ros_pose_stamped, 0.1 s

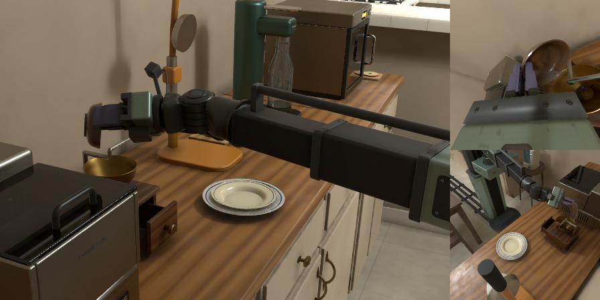R 884 -117 267, 93 35 -12, 20 -75 -64, 7. Camera 248 730 627, 38 -84 -38, -91 -42 2
pose: {position: {x: 0.8840, y: -0.1165, z: 0.2665}, orientation: {x: -0.739, y: 0.126, z: -0.572, w: 0.333}}
gripper: {position: 0.0068}

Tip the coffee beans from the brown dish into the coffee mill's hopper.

pose: {position: {x: 0.8824, y: -0.1234, z: 0.2751}, orientation: {x: -0.709, y: 0.190, z: -0.565, w: 0.377}}
gripper: {position: 0.0054}
